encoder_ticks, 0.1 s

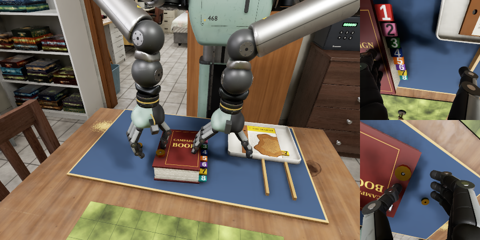R joints 105 31 -126 99 -62 4 -146, 538 -206 92, 4 -6 -100, 53 -84 7, 55, tips 0 -45 146, 23 27 147, 0 28 147, -23 28 147. L joints 95 12 -114 95 -63 3 81, 497 11 73, 1 -6 -100, 2 100 -6, 126, tips 0 84 139, 23 -83 141, 0 -82 142, -23 -81 142. Torso joints 721. Base. Camera 1013 -26 506, -83 -15 -54, -17 99 -1
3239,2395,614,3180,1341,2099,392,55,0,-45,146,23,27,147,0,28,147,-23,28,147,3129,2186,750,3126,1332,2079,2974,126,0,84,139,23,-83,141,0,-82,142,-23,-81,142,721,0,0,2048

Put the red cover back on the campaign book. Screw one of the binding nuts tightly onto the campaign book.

3240,2355,608,3161,1354,2113,375,41,0,-30,145,23,28,147,0,28,147,-23,27,147,3124,2142,734,3093,1304,2088,2977,126,0,84,140,23,-75,145,0,-77,145,-23,-80,143,719,0,0,2048
